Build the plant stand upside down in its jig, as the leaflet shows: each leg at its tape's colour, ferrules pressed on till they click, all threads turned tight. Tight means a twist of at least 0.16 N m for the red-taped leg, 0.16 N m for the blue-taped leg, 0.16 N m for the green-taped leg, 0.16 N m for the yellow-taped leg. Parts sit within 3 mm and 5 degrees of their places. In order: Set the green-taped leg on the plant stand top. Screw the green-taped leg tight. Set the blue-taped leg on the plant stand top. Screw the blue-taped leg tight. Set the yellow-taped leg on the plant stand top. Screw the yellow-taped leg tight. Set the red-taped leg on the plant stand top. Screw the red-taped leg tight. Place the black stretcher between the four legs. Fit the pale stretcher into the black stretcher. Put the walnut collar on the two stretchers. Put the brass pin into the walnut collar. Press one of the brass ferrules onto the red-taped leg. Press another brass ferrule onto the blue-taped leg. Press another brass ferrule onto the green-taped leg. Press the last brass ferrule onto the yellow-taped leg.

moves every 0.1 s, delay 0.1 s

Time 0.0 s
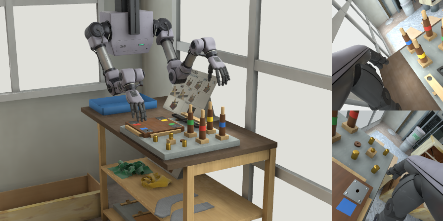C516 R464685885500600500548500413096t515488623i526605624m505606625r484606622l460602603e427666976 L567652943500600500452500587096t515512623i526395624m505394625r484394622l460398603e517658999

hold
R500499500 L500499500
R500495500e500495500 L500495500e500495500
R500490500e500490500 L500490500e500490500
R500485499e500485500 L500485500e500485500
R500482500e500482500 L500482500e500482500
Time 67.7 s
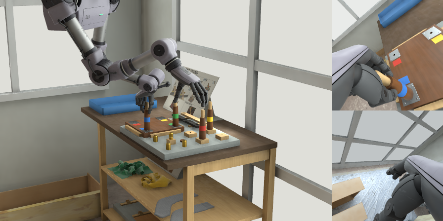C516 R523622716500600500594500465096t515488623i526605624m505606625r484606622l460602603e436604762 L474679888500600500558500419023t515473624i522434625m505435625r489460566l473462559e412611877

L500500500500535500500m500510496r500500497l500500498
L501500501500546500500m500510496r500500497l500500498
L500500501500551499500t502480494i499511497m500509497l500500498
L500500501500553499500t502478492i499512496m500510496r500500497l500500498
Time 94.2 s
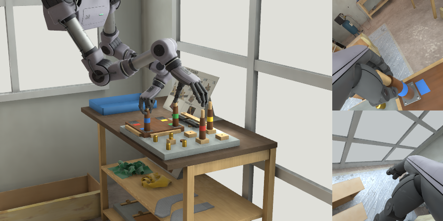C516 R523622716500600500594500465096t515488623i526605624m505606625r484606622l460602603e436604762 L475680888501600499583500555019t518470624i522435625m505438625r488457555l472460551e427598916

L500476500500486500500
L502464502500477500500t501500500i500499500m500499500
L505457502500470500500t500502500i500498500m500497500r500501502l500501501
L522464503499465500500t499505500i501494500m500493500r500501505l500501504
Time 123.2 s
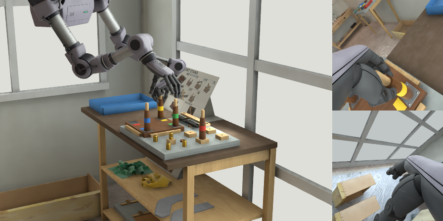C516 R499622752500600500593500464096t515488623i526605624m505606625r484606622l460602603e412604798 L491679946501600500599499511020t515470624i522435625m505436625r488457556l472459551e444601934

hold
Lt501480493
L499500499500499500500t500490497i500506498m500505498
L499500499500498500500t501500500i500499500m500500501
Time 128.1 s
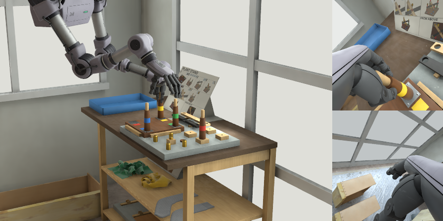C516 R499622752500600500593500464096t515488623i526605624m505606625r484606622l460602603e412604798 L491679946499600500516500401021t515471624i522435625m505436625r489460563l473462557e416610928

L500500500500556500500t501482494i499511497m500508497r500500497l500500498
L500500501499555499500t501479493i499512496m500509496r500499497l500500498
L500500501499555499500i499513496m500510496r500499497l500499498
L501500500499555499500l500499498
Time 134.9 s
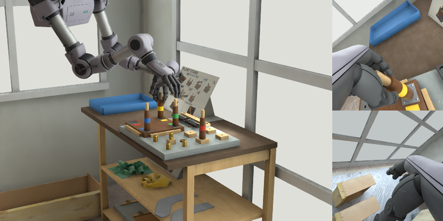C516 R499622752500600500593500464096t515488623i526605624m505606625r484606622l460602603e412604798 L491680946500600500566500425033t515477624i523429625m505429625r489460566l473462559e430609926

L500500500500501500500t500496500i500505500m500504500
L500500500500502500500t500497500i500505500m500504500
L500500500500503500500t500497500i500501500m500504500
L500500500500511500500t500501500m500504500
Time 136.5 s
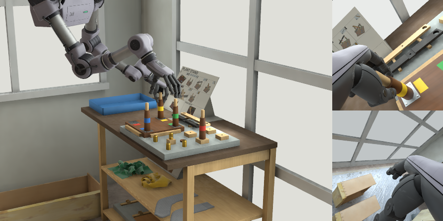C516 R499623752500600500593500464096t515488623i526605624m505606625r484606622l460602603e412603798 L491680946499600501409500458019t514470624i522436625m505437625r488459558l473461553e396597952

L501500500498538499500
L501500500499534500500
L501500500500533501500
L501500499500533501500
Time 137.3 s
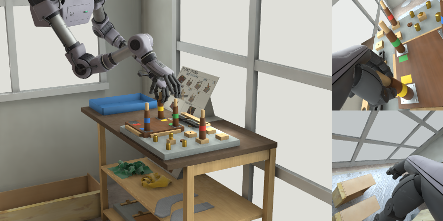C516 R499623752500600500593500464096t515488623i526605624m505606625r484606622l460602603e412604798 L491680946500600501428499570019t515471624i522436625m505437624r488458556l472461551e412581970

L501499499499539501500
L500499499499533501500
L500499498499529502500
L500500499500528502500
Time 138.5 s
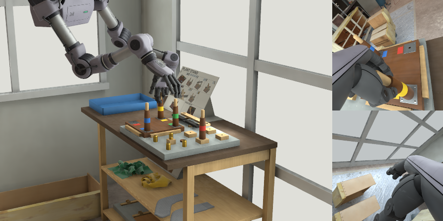C516 R499622752500600500593500464096t515488623i526605624m505606625r484606622l460602603e412604798 L492680946501600500553500585019t517470624i522435625m505437624r488458556l472461551e439593951

L499500500501528501500
L499500500501528501500t499468486i498520493m500513494r500499499l500499500
L499500500501523501500
L499499501501516501500
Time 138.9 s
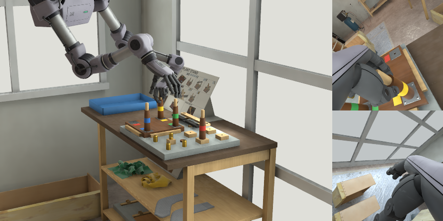C516 R499622752500600500593500464096t515488623i526605624m505606625r484606622l460602603e412604798 L492680946500600500580500560019t520470623i522434625m505438624r488458556l472461551e444597942

L499500501500496500500
Lt496468486m500512494
hold
hold
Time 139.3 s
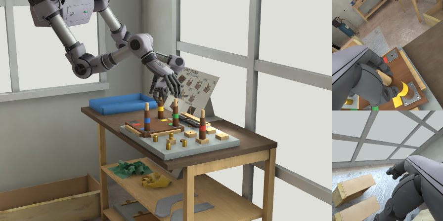C516 R499622752500600500593500464096t515488623i526605624m505606625r484606622l460602603e412604798 L492680946500600499584500554019t519470623i522434625m505438624r488457555l472460551e445597941

L500500500
Lt498479492i499514496m500509496
L500499500t499495499i500503499m500502499
L500496500500499500500t500501500i500499500m500499500
L500487500500496500500
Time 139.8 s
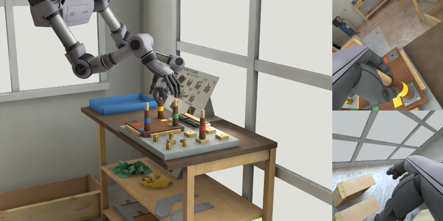C516 R499622752500600500593500464096t515488623i526605624m505606625r484606622l460602603e412604798 L492680946500600499584500554021t518472624i522434626m505437625r488457555l472460551e445597941

L501475500500491500500t500500499i500499500m500499500
L500463501500486500500i500499500m500499500
L503458494500482500500t499504500i500497500m500495500r500501503l500501502
L513465477499479500500t498507501i501494500m500492501r500502506l501502505
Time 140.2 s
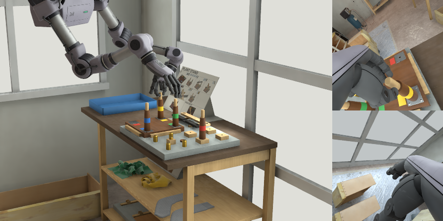C516 R499622752500600500593500464096t515488623i526605624m505606625r484606622l460602603e412604798 L492668946501600501575499566023t518472623i522432626m505436625r488457556l472460551e439593951

L524478459499478500500t498510501i501491500m500489501r500503507l501502506
L530488450499477500500t498511501i501490500m500489501r500501506
L531494448499476500500t499509500i501492500m500491500r500500504l500501503
L532498449499476500500t499506500r500500503l500500502
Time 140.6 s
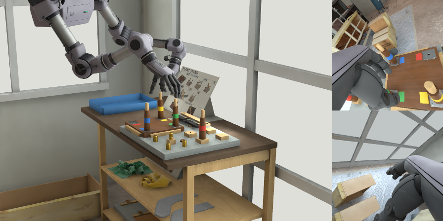C516 R499622752500600500593500464096t515488623i526605624m505606625r484606622l460602603e412604798 L502659929500600501550499586047t516484624i523422626m505423626r489460564l473462557e439590954

L532499448499477500500
L531499450499478500500m500499500l500500501
L531499449500477499500
L532499448500476499500
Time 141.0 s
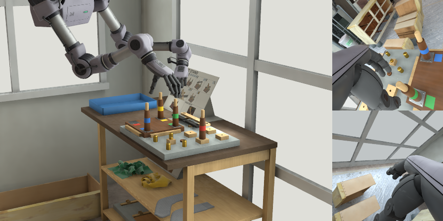C516 R499622752500600500593500464096t515488623i526605624m505606625r484606622l460602603e412604798 L515659908499600500518500598054t515488624i524419626m505419625r489460566l473462559e444597941

L532499448500477499500
L531499450500477499500
L531500449500477499500
L530501450500478499500
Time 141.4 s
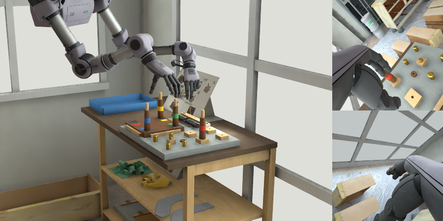C516 R499622752500600500593500464096t515488623i526605624m505606625r484606622l460602603e412604798 L529658886500600500484500599054t515488624i524419626m505419625r489460566l473462559e448602923

L530501451501478499500
L528503454501479499500
L524507461501482499500
L517512473501486499500
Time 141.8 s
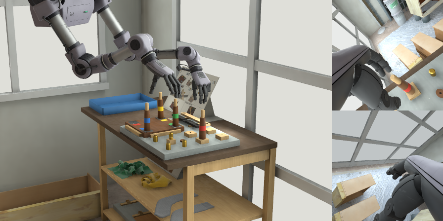C516 R499622752500600500593500464096t515488623i526605624m505606625r484606622l460602603e412604798 L540659868499600500457500590054t515488624i524419626m505419625r489460566l473462559e453603903

L509514485500490499500
L503510494
hold
hold
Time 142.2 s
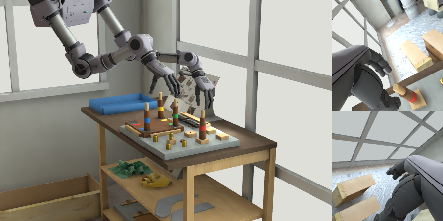C516 R499622752500600500593500464096t515488623i526605624m505606625r484606622l460602603e412604798 L545663860500600500444500583054t515488624i524419626m505419625r489460566l473462559e456601894

hold
hold
L500512501t500499500i500501500m500501500
L500524501t500495500i500504500m500504500
L499534500t500492500i499507500m500508500
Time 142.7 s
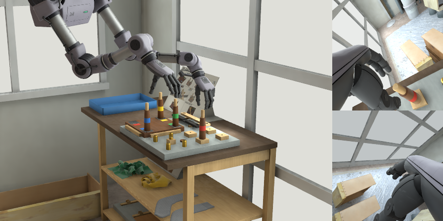C516 R499622752500600500593500464096t515488623i526605624m505606625r484606622l460602603e412604798 L545665860500600500444500583054t515488624i524419626m505419625r489460566l473462559e456601894

L500537499t500490500i499510500m500510500
L500531500t500489500i499511500m500511500
L500521501t500490500i499511500m500511500
L499510501501499500500t500491500i499506500m500506500
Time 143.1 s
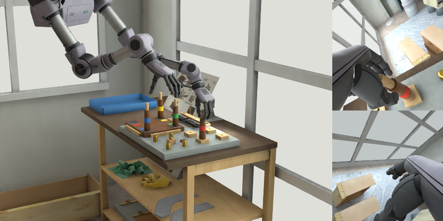C516 R499622752500600500593500464096t515488623i526605624m505606625r484606622l460602603e412604798 L545679860500600500444500583033t515477624i523429626m505430626r489460566l473462559e462596891

Lt500497500i500505500m500504500
Lt500497499i500504499m500502499
L500501500t501490496i499508497m500506497r500500498l500500498
Lt502482494i499510496m500508496r500500497
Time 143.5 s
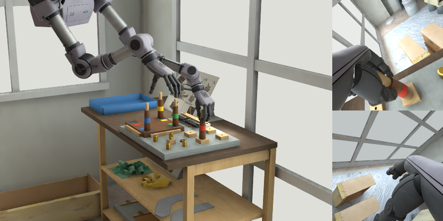C516 R499622752500600500593500464096t515488623i526605624m505606625r484606622l460602603e412604798 L545682860500600501443499582023t515473625i522434626m505436626r489460566l473462559e463595890

Lt502482494i499509497r500500497l500500497
Lt502482494i499510497r500500497
Lt502482495m500507497r500500497l500500498
Lr500500497l500500498
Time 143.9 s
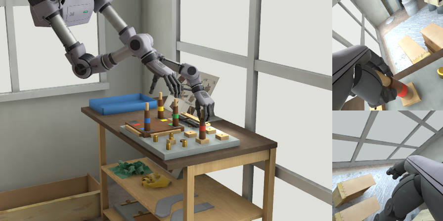C516 R499622752500600500593500464096t515488623i526605624m505606625r484606622l460602603e412604798 L545682860500600501443499582021t515472624i522435625m505437625r489460563l473462557e463595890

Lr500499497l500500498
L500498500500499500500r500499497l500499498
L500490500500493500500l500499498
L498481501500485500500
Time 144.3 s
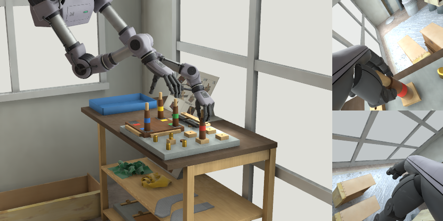C516 R499622752500600500593500464096t515488623i526605624m505606625r484606622l460602603e412604798 L545682860500600501443499582021t515472624i522436625m505437625r488459558l473462554e463595890

L486480510500476500500r500499499l500499498
L473481519500468500500
L460488528500462500500
L455492532500457499500r500499499l500499499
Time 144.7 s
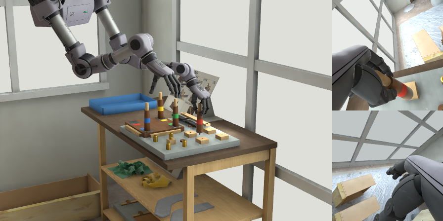C516 R499622752500600500593500464096t515488623i526605624m505606625r484606622l460602603e412604798 L539674864499600501419499559020t515472624i522435625m505437625r488458557l472461552e444607893

L451496535500455500500
L450499536500454500500
L451500536500454500500
L451500535501455500500
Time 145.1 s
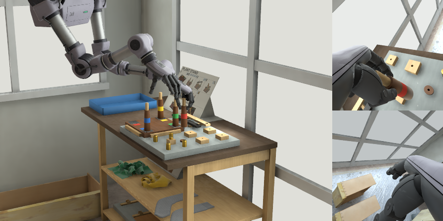C516 R499622752500600500593500464096t515488623i526605624m505606625r484606622l460602603e412604798 L520671878499600500400499500020t515472624i522435625m505437625r488457556l472460551e417614896

L452500535501456500500
L451500536501455500500
L452500535501455501500
L453500535501455501500
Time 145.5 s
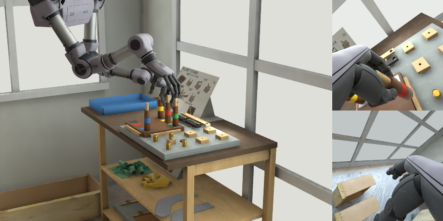C516 R499622752500600500593500464096t515488623i526605624m505606625r484606622l460602603e412604798 L499671893501600499421500438020t515472624i522436625m505437625r488457556l472460551e399614896

L452499536501455501500
L450500536500455501500
L451500536500455501500
L451501536501455502500
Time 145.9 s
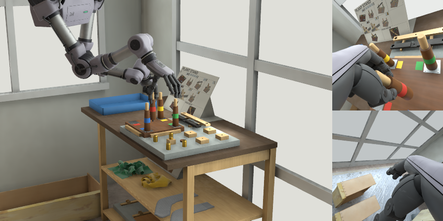C516 R499622752500600500593500464096t515488623i526605624m505606625r484606622l460602603e412604798 L478670908501600499475499403020t515472624i522436625m505437625r488457556l472460551e392612899

L454503533501458502500
L459506530500462502500
L470510522500470502500
L481513514500478502500
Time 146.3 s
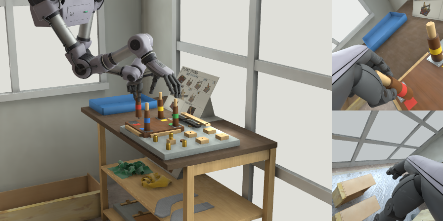C516 R499622752500600500593500464096t515488623i526605624m505606625r484606622l460602603e412604798 L459671922502600500535499406020t515472624i522436625m505437625r488457556l472460551e388611911

L490510506500487502500
L497504502500495501500
hold
hold
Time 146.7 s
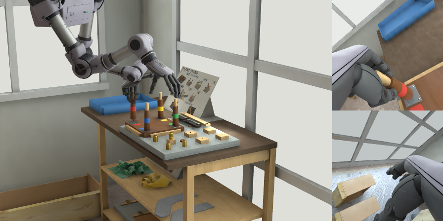C516 R499622752500600500593500464096t515488623i526605624m505606625r484606622l460602603e412604798 L454675925500600500555500416020t515472624i522436625m505437625r488457556l472460551e389611916

hold
L500502500
L500504500
L500505500t503482495m500507498
L500504500
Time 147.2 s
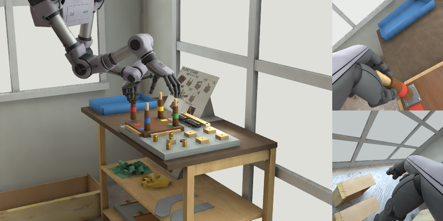C516 R499622752500600500593500464096t515488623i526605624m505606625r484606622l460602603e412604798 L454675925500600500554500416020t515472624i522436625m505437625r488457556l472460551e389611916

L500504500
L500505500
L500500500
hold
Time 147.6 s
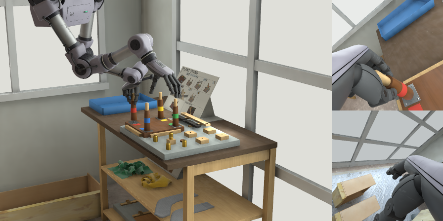C516 R499622752500600500593500464096t515488623i526605624m505606625r484606622l460602603e412603798 L454677926500600500554500416020t515472624i522435625m505437625r488457556l472460551e390611915

hold
L500500500
hold
hold
hold
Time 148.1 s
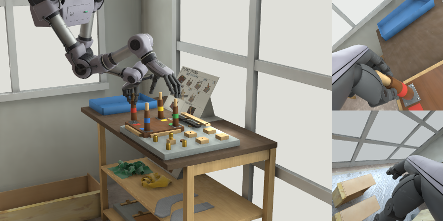C516 R499622752500600500593500464096t515488623i526605624m505606625r484606622l460602603e412604798 L454677926500600500554500416020t515472624i522435625m505437625r488457556l472460551e390611915

L500497500
L500495500
L500496500
hold
hold
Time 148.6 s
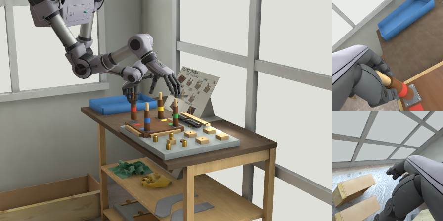C516 R499622752500600500593500464096t515488623i526605624m505606625r484606622l460602603e412604798 L454675925500600500554500416020t515472624i522435625m505437625r488457556l472460551e389611916

hold
L499500500
L498501500
L498503500
L500504500
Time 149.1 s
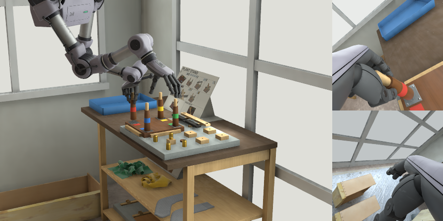C516 R499622752500600500593500464096t515488623i526605624m505606625r484606622l460602603e412604798 L454676925500600500554500416020t515472624i522435625m505437625r488457556l472460551e389611916

L500504500
L500505500
L500505500
L501505500
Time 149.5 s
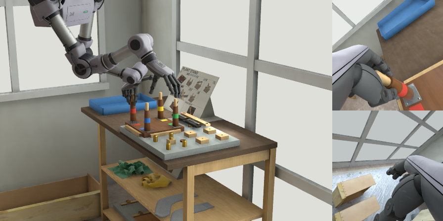C516 R499622752500600500593500464096t515488623i526605624m505606625r484606622l460602603e412604798 L453678925500600500554500416020t515472624i522435625m505437625r488457556l472460551e389611915

L500505500
L500504500
L500500500
hold
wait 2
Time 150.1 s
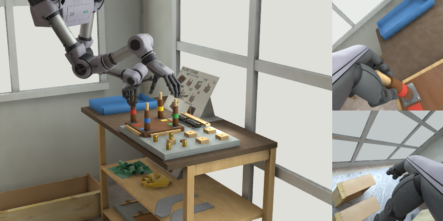C516 R499622752500600500593500464096t515488623i526605624m505606625r484606622l460602603e412604798 L454679925500600500554500416020t515472624i522435625m505437625r488457556l472460551e390611915

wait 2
L499500500500504500500
L499500500500509500500t503479493i499512496m500509496
L500500500500517500500
L500500501500526500500t502478492i499513496
